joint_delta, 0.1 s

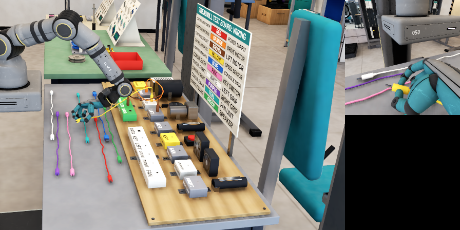R joints 30 61 18 88 -26 91 -120, 308 -152 839, -48 -52 -71, -73 68 0, 3, tips 14 28 91, 18 47 93, 6 38 52. Torso joints 579. Base. Camera 203 -1752 1542, 26 89 -38, 96 -26 7

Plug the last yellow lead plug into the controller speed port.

R500500499498500502499497t501511494i499488493m500500500 B500500500
